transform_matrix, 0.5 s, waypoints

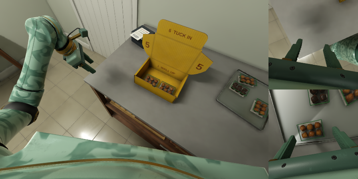R 432 -585 78, 14 21 -97, 83 -55 0, 93. L 481 262 126, 18 -33 -93, -88 -47 -1, 55. Base. Head 8 61. Camera 156 9 534, 48 7 -87, 14 -99 0
right matrix: 0.535 0.833 0.139 0.432 0.807 -0.553 0.209 -0.585 0.251 0.001 -0.968 0.078; gripper: 0.093
left matrix: 0.432 -0.884 0.181 0.481 -0.820 -0.468 -0.330 0.262 0.376 -0.006 -0.926 0.126; gripper: 0.055
base: 0.000 0.000 0.000
head: 0.141 1.061

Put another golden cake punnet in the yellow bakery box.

right matrix: 0.543 0.828 0.141 0.427 0.802 -0.560 0.207 -0.576 0.251 0.000 -0.968 0.030
left matrix: 0.432 -0.884 0.181 0.481 -0.820 -0.468 -0.330 0.262 0.377 -0.005 -0.926 0.126
